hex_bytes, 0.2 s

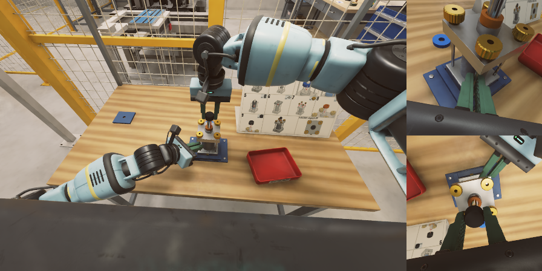R 21 350 363, 0 100 0, -100 0 6, 29. L -17 484 331, 65 51 57, 66 0 -75, 5. Base. Camera 558, 0 78 62, 100 0 0

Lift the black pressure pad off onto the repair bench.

8027FB75A800800800FFF800800800800800800FFF800800800
